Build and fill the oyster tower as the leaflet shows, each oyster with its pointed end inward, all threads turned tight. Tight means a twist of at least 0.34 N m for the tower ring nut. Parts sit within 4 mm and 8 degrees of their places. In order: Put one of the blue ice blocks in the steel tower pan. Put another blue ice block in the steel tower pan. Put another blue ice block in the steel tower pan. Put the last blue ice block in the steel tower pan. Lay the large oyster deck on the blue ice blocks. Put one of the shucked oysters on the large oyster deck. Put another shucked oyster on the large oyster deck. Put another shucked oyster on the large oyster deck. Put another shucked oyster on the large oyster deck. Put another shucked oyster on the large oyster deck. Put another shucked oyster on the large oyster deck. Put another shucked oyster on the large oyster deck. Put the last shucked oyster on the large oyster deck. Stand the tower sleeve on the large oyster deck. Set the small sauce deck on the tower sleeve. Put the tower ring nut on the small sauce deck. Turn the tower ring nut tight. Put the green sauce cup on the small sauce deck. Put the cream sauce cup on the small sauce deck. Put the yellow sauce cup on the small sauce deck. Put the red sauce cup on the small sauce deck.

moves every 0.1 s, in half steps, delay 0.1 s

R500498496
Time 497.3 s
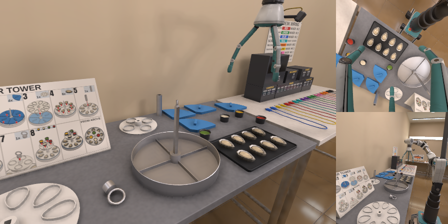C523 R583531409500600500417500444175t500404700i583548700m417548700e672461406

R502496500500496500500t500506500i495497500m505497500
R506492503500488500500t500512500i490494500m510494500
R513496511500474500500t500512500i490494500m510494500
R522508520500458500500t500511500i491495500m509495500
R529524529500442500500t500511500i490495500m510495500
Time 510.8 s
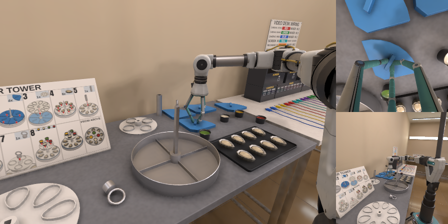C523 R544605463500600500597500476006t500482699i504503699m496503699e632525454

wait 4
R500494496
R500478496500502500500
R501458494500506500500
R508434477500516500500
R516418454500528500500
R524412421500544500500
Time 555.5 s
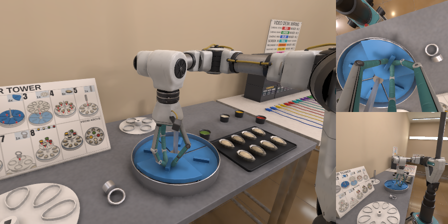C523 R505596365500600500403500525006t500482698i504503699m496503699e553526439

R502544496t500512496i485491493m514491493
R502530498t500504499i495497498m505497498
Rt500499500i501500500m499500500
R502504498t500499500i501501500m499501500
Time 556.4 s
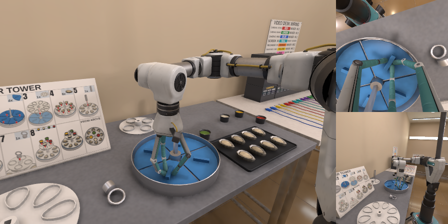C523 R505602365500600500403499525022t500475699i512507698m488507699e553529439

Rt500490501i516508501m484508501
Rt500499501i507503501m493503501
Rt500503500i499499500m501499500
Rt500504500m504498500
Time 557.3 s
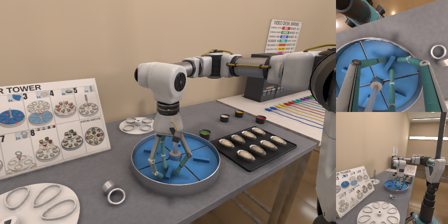C523 R505602364500600500403500525037t500474699i521512699m479512699e553529439

R500490498502500502500t500513496i482490494m518490494e506498499
R500472498t500517495i480489493m519489493e510488497
R502448498t500496502i509505503m491505503e514474495
R502432496t500493503i517508505m483508505e516466494
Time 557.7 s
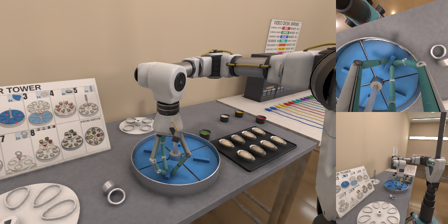C523 R505600365499600501403499525007t500484696i505504694m495504695e554528438

R502512496i515508505m486508505e510492499
Rt500498501i504502501e502512504
Re495530509
R498512500
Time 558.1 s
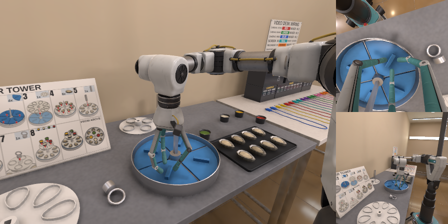C523 R505600364499600501403499525035t500476700i521512700m479512700e554528438

hold
R502490498
R502480496e508498501
R502462498e512488497
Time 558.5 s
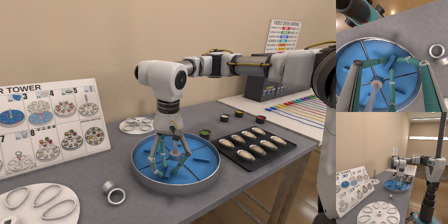C523 R505600365499600501403499525035t500477700i520512699m479512700e553529438

R502446498e516478494
R502440496e515470492
R502446498e515468492
R500464498e514480495
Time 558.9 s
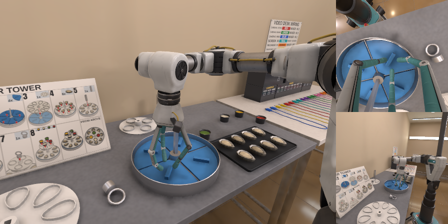C523 R505592365499600501403499525035t500477700i520512699m479512700e555524437

Re510494497
hold
hold
hold
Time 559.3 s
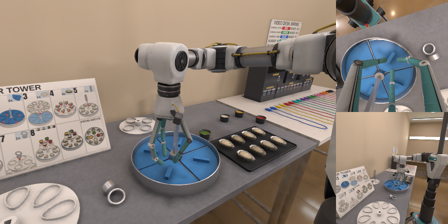C523 R505589365499600501403499525035t500477700i520512699m479512700e556524436

hold
R500496496500502500500
R493490495500512500500t500494500i505503500m495503500
R485486489498524502500t500491500i508504500m493504500
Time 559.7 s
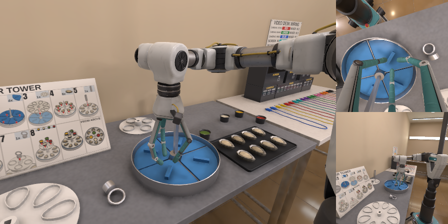C523 R505589365499600501404499526037t500475700i521512699m478513700e556524436

R470482483496546502500i507504500
R455484476494564505500
R443488472494582505500
R437492468492592505500
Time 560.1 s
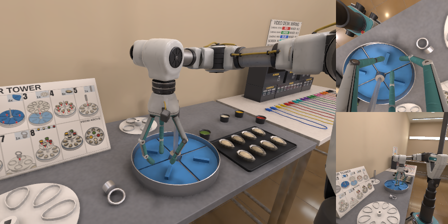C523 R499587362498600499415498553052t500468700i528516699m472516700e552524434

R435496468490598505500
R437498468490602505500
R439498470490602503500
R439500470488602503500
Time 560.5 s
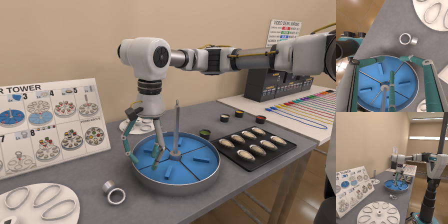C523 R489587357495600496453501588052t500468700i528516699m472516700e547526429

R441500470488602501500
R443502472486602501500
R445502471486602501500
R445502473486602501500
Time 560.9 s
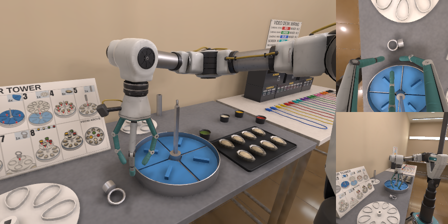C523 R480587353492599493506507600052t500468700i528516699m472516700e543528424

R445502473484602500500
R447502473484602498500
R447502473482602498500
R447502473482602498500
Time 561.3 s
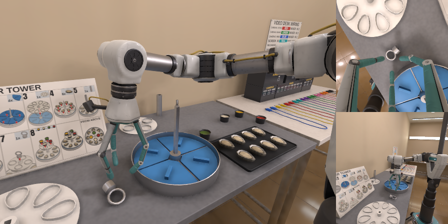C523 R471588349488599490556515581052t500468700i528516699m472516700e540531419

R449504473481602496500
R449504475481602496500
R449504475479602494500
R449504475479600494500
